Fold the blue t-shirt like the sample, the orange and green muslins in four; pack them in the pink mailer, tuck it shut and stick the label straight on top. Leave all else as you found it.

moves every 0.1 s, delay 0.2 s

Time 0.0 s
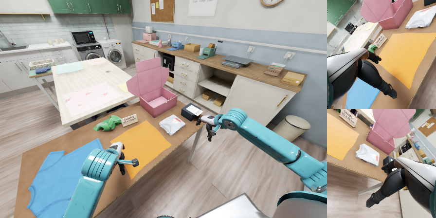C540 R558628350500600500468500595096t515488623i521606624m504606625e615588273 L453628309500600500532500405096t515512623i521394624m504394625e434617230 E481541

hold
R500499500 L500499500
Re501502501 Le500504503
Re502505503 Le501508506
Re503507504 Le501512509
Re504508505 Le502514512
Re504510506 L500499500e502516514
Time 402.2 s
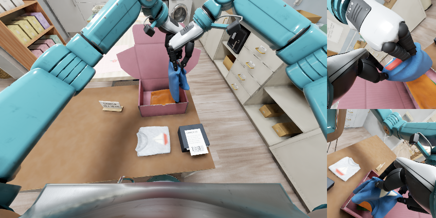C554 R514563343500600500401500490000t516537625i516554626m506545563e588537303 L511563367497598520403502476000t515466625i517448626m507455563e443543308 E500554

hold
hold
hold
hold
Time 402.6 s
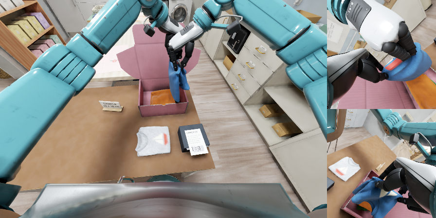C554 R514563343500600500401500490000t516537625i516554626m506545563e588537303 L511563367497598520403502476000t515466625i517448626m507455563e443543308 E500554

hold
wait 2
R500501503 L500501503
R500503506 L500503506501500500500
R500506510 L501505510
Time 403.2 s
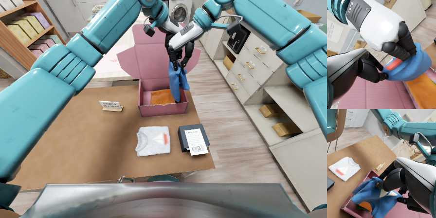C554 R514563343500600500401500490000t516537625i516554626m506545563e588537304 L511563367497598520403502476000t515466625i517448626m507455563e443543308 E500554

R500507513 L501508512502500500500
R500509515 L501510514
R500511515 L500512515502500500500
R500513514 L501513514502500500500
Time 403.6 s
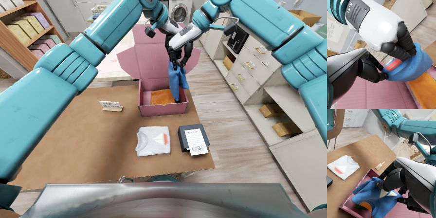C554 R514566348500600500401500490000t516537625i516554626m506545563e584538305 L512566372497598522403503476000t515466625i517448626m507455563e446543308 E500554

R500514512 L502514512
R501515510 L502515510e505496499
R501516509 L502515509e504496499
R502517508 L501516509e505498499
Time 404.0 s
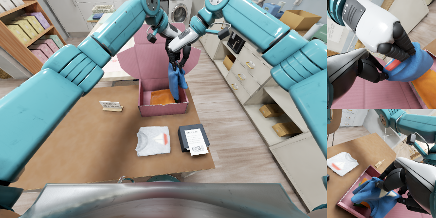C554 R514572353500600500401500489000t516537625i516554626m506545563e581541306 L512572377497597523403503476000t515466625i517448626m507455563e449543307 E500554

R502518507 L502518507e506501498
R502519505 L502519506e505502498
R502520504 L502520504501500500500e504503499
R501520503 L501519503e502504499
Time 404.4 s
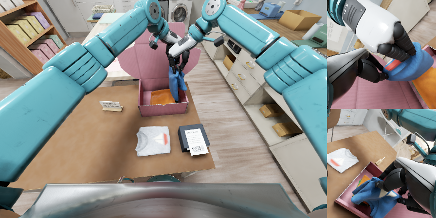C554 R515578356500600500401500489000t516537625i516554626m506545563e580544306 L513578380497597523403503476000t515466625i517448626m507455563e452542307 E500554

R501519502 L501518502e502504499
R501520501 L501519501e501504500
R502519501500501500500 L501518501e501504500
R501517500 L500516501e501504499
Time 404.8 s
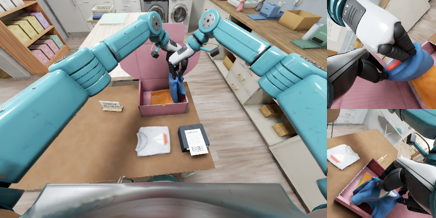C554 R516587357500600500401500489000t516537625i516554626m507545563e579548306 L513587381497597524403503476000t515466625i517448626m507455563e453544307 E500554

R500514500 L501513500e502505499
R500512500 L501510499e501504499
R501509500 L500508500e501503500
R500504500
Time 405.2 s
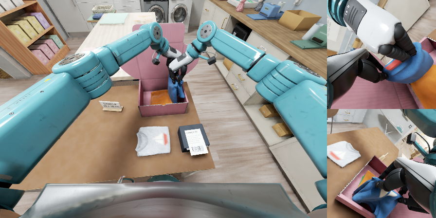C554 R516594357500600500400500490000t516537625i516554626m506545563e579551305 L514593381497597524403503476000t515466625i517448626m507455563e454546307 E500554

hold
hold
L500500500
hold
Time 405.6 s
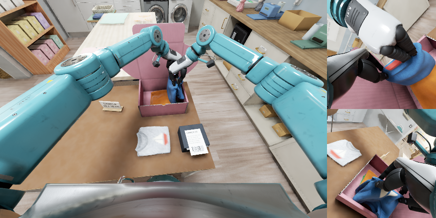C554 R516595357500600500400500490000t516537625i516554626m506545563e580552305 L514594381497597524403503476000t515466625i517448626m507455563e454546306 E500554

hold
R499502500 L499502500
R498505500 L498505499
R496509499 L496509499499499501500
R495511499 L495511500499499502500
R493513499500500501500 L493513500499499503500
R492515499 L492514499500499503500
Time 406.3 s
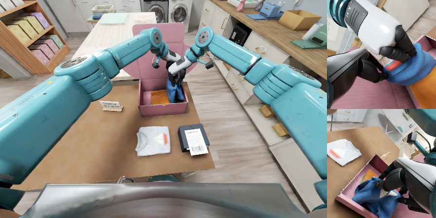C554 R515598357500600500400500490000t516537625i516554626m506545563e578554305 L513597381496597523403502475000t515466625i517448626m507455563e453548306 E500554

R491515499500500501500 L491515499500499503500
R490515499500500501500 L491514499500500503500
R490514499500500502500 L490513499499500503500
R490514499 L490513499499499503500
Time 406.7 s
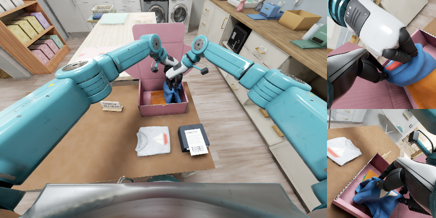C554 R511604357498600500400498490000t516537625i516554626m506545563e576557305 L509603381492597523403498474000t515466625i517448626m507455563e451550306 E500554

R489513499 L489513499
R488513499501500501500 L489512499500500502500
R487512499501500502500 L488512499500500503500
R487512499500500502500 L487512498500499503500
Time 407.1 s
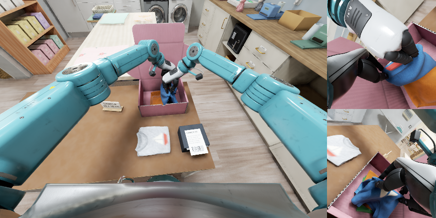C554 R507610356497600500401497490000t516537625i516554626m506545563e572560304 L504609380488597522404494473000t515466625i517448626m507455563e448553306 E500554

R487512499 L487511498500499503500
R486511498500500501500 L486511499
R487511499500500501500 L487510499499500502500
R486511499500500502500e488502500 L486510499499499503500
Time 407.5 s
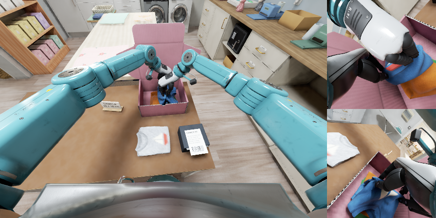C554 R500616356494600500401494490000t516537625i516554626m507545563e568563304 L498614380484596522404490472000t515466625i517448626m507455563e444555306 E500554

R486510499 L486509498500499503500
R486509498500500501500 L486509498500499503500
R485510498500500501500 L485509498500499503500
R485510499500500502500 L485509499499500503500
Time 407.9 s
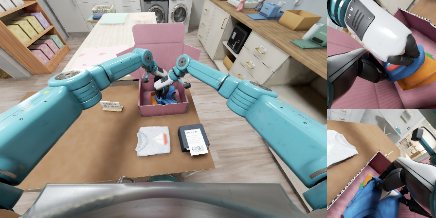C554 R495620355493600500401493490000t515537625i516554626m506545563e562564304 L493618379480596521405487472000t515466625i517448626m507455563e440557306 E500554

R485509499 L485508499499500503500
R485508499500500501500 L486508499500499502500
R486507498500500501500 L487507498500499502500
R488507498500500502500 L488507499500500502500
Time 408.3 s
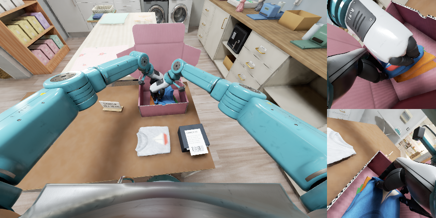C554 R489624355490600499401490490000t515537624i516554626m506545563e555566303 L486621379476595520406483471000t515466625i517448626m507455563e436558305 E500554

R491505499 L491505499500500502500
R494503500 L493503499
R496501500
L499501500
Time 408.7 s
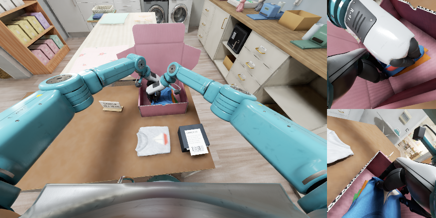C554 R484626354489599499401488490000t515537624i516554626m506545563e550567302 L481624378474594520407480470000t515466625i517448626m507455563e434559305 E500554

hold
hold
hold
hold
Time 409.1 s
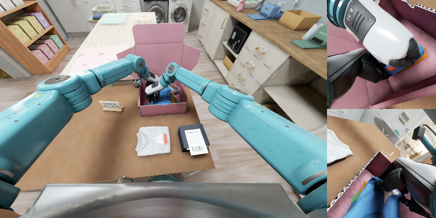C554 R483626354489599499401489490000t515537624i516554626m507545563e550567302 L481624378474594520407480470000t515466625i517448626m507455563e434559305 E500554

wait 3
R503498500 L503498500e501495502
R505496500 L505496501500500499500
R509493501500500499500e511495503 L508493501500501498500
R511490501e514492505 L511490501501501497500
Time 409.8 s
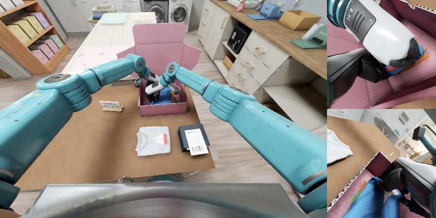C554 R485625354489599499401489491000t515537624i516554626m506545563e552567303 L482623378474594520406481470000t515466625i517448626m507455563e434557305 E500554

R514488501500500499500e517494505 L513488501501501497500
R515487501500500499500 L515487502501501497500
R516485502500500498500 L516486502501501497500
R516485501 L516486501501501497500
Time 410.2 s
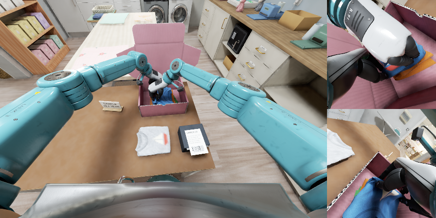C554 R490621355490600500401490490000t515537624i516554626m506545563e559564304 L488618379478595522405485471000t515466625i517448626m507455563e436556306 E500554

R515485501499499498500 L515485502500501497500
R515485502 L515485502500501497500
R515485502500500498500 L515486501500501497500
R516485502 L514486501500500497500
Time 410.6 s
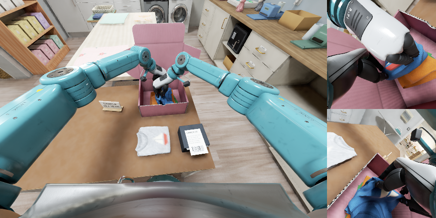C554 R497613356493600499401493490000t515537624i516554626m506545563e565561305 L495611380484596523404490473000t515466625i517448626m507455563e440554306 E500554

R515484501500500498500 L515485502501500497500
R514484501500500498500 L514485502501501497500
R514484501500500498500 L513484501500501497500
R513483501 L513483501500501496500
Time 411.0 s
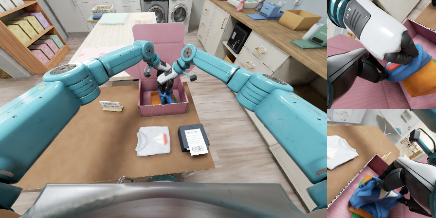C554 R503608356496600500401496490000t515537624i516554626m506545563e571558305 L501606380487596524404494474000t515466625i517448626m507455563e443552307 E500554

R513481501500500498500 L513482501500501496500
R512480501 L512480501501501497500
R512479501e509486501 L511479501501501497500
R511480501500500499500 L511480501500501497500
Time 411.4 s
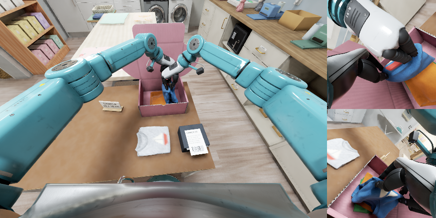C554 R509600357498600500400498490000t515537625i516554626m507545563e575554306 L506598381493597524403499475000t515466625i517448626m507455563e446549307 E500554

R512482501 L512483501500500497500
R513486501500499499500 L514485500500500497500e510489501
R517490501 L516489501e517488499
R520493502 L519493502
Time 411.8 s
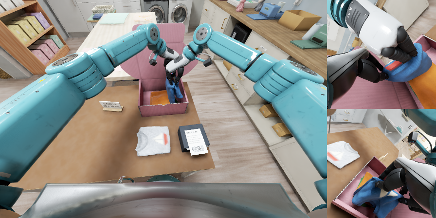C554 R515592357499600500401499490000t515537625i516554626m506545563e579549306 L513590381497597524403503476000t515465625i517448626m507455563e450545307 E500554

R520496502 L521496503
R518499502 L518499502
R511505501 L512506500
R505511501 L505512499
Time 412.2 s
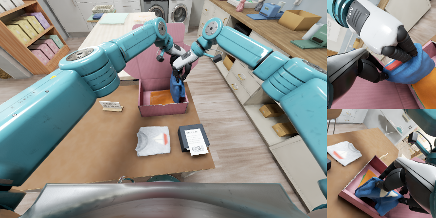C554 R522590358499600500401499489000t515537625i516554626m506545563e583549304 L520589382498597524403504476000t515465625i517448626m507455563e464541304 E500554

R502513500 L501513500501500500500
R501512500 L500511500e507505498
L500506500e510501497
Le507500498
